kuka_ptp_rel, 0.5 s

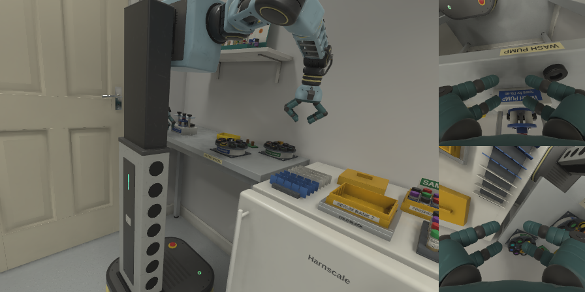R joints 93 124 -109 135 80 -70 -108, 270 -421 1049, 15 9 -99, -50 87 0, 30, tips 18 -23 109, 19 23 109, -19 22 109, -19 -23 109. L joints 1 92 -83 132 -28 -40 14, 201 323 878, 42 -6 -90, 15 99 0, 34, tips 19 25 110, 19 -25 109, -19 -24 109, -19 24 109. Torso joints 856. Base. Camera -475 -759 1130, 69 68 -25, 71 -69 11

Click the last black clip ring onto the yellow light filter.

R: GRIP(30.3)
L: PTP_REL {A1 1.66, A2 2.41, A3 3.17, A4 -7.73, A5 1.03, A6 11.61, A7 1.46}
L: GRIP(34.0)
